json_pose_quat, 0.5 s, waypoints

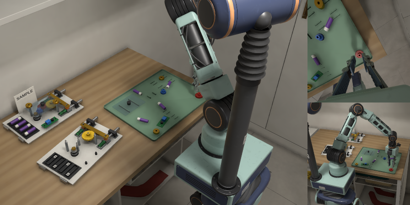R 347 -341 66, -1 0 -100, -30 -95 0, 26. Base. Camera -357 794 1068, 50 -58 -64, -75 -66 0
{"arm": {"position": [0.347, -0.341, 0.066], "rotation": [0.002, -0.988, 0.153, 0.006], "gripper": 0.026}, "base": [0.000, 0.000, 0.000]}

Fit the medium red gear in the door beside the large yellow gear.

{"arm": {"position": [0.345, -0.343, 0.036], "rotation": [0.003, -0.988, 0.154, 0.003]}}
